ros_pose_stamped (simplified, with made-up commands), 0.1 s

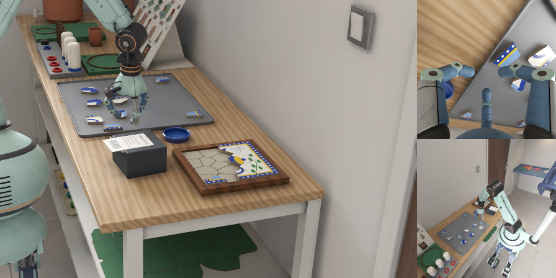R -72 -415 47, 11 0 -99, 99 6 11, 47, tips 0 -31 133, 27 16 132, -27 16 132. Base. Camera -1803 6 813, 85 -33 -42, -34 -94 4
pose: {position: {x: -0.0716, y: -0.4152, z: 0.0468}, orientation: {x: 0.684, y: 0.728, z: 0.040, w: 0.039}}
gripper: {position: 0.0468}
thumb: {thumb_x: 0.0000, thumb_y: -0.0315, thumb_z: 0.1328}
index: {index_x: 0.0270, index_y: 0.0156, index_z: 0.1323}
middle: {middle_x: -0.0273, middle_y: 0.0160, middle_z: 0.1324}
base: {forward: 0.0000, left: 0.0000, turn_left: 0.000}

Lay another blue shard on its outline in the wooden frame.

pose: {position: {x: -0.0233, y: -0.3724, z: 0.0438}, orientation: {x: 0.684, y: 0.727, z: 0.044, w: 0.039}}
gripper: {position: 0.0470}
index: {index_x: 0.0271, index_y: 0.0155, index_z: 0.1322}
middle: {middle_x: -0.0268, middle_y: 0.0155, middle_z: 0.1325}
base: {forward: -0.0002, left: 0.0000, turn_left: 0.000}
